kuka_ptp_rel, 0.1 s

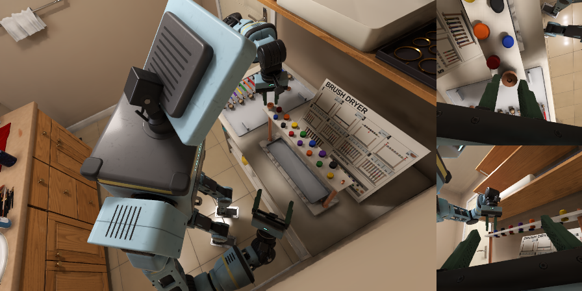R joints 18 29 -35 103 -9 58 -142, 356 -75 196, 18 71 68, 93 -35 13, 99. L joints 123 67 -88 131 106 -99 160, 338 285 288, 0 1 -100, -100 -8 0, 30. Torso joints 476. Base. Camera 339 -307 906, -24 51 -82, 97 14 -20

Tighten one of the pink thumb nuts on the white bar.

; hold
